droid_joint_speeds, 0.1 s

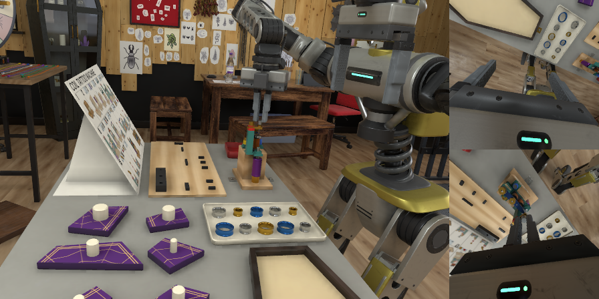R joints 127 38 -111 128 -65 76 31, 311 -116 189, 0 0 -100, -77 64 0, 12. L joints 131 61 -95 114 122 -109 59, 328 252 319, 0 0 -100, 0 -100 0, 110. Torso joints 401. Base. Camera 728 706 383, -35 -89 -30, -94 35 7

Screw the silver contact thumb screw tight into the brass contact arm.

[0.32, -0.11, -0.40, -0.01, 0.19, -0.31, 1.90, 1.00, -0.02, 0.03, -0.01, 0.04, -0.02, 0.02, 0.00, 0.00, 0.012, 0.000, 0.000, 0.00]
